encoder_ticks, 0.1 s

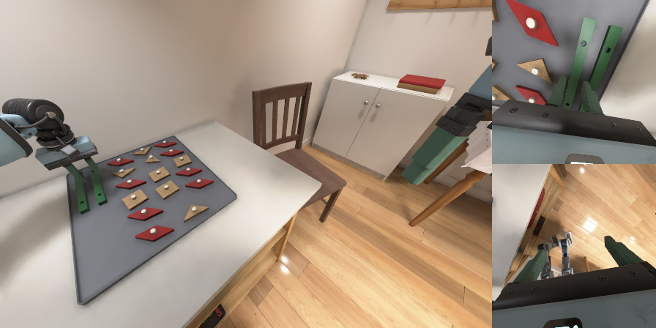R joints 151 58 -76 118 -59 114 -112, 385 -276 276, 0 0 -100, 0 -100 0, 110. L joints 124 57 -89 64 -90 90 50, 600 503 47, 1 0 -100, -67 74 -1, 31. Torso joints 295. Base. Head 0 41. Camera 232 1 424, 75 1 -66, 1 -100 0
3763,2713,1178,3386,1380,3344,769,110,3462,2691,1033,2773,1023,3078,2611,31,295,0,0,2048,2054,2516

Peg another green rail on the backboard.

3762,2713,1178,3386,1380,3344,769,110,3457,2691,1033,2773,1022,3072,2611,31,295,0,0,2048,2054,2516
